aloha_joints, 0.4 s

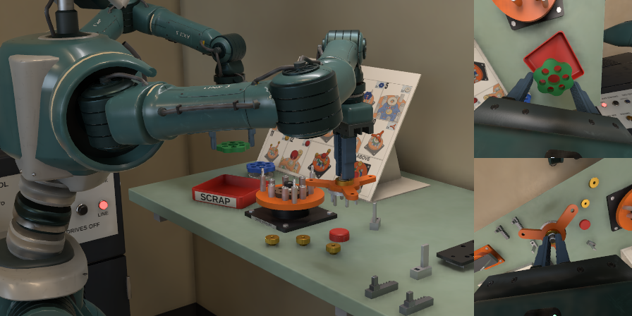R joints 101 51 -91 107 -82 94 -125, 443 -223 173, 1 0 -100, -1 100 0, 11. L joints 121 52 -123 116 -77 74 -46, 406 226 129, 0 -1 -100, -97 23 -1, 74. Torso joints 390. Base. Camera -191 -1375 554, 34 90 -26, 93 -36 -4
[2.108, 0.903, -2.150, 2.032, -1.337, 1.297, -0.796, 0.67, 1.754, 0.898, -1.591, 1.863, -1.432, 1.649, -2.180, 0.10, 0.390, 0.000, 0.000, 0.000]

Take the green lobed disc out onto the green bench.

[2.132, 1.261, -2.151, 2.108, -1.450, 1.451, -1.006, 0.59, 1.755, 0.898, -1.591, 1.864, -1.432, 1.650, -2.179, 0.00, 0.391, 0.000, 0.000, 0.000]
